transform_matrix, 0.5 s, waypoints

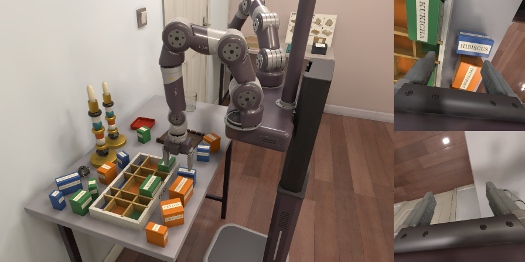R 353 -546 239, 0 0 -100, 0 100 0, 94. L 275 275 113, 1 1 -100, -99 -14 -1, 87. Base. Camera -157 1041 813, 36 -77 -53, -91 -42 1
right matrix: -1.000 0.000 -0.002 0.353 0.000 1.000 0.002 -0.546 0.002 0.002 -1.000 0.239; gripper: 0.094
left matrix: 0.136 -0.991 0.007 0.275 -0.991 -0.136 0.010 0.275 -0.010 -0.008 -1.000 0.113; gripper: 0.087
base: 0.000 0.000 0.000

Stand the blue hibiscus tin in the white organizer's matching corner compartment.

right matrix: -1.000 0.000 -0.001 0.353 0.000 1.000 0.001 -0.546 0.001 0.001 -1.000 0.239
left matrix: 0.146 -0.989 0.005 0.257 -0.989 -0.146 0.000 0.246 0.001 -0.005 -1.000 0.101
base: 0.000 -0.001 0.000
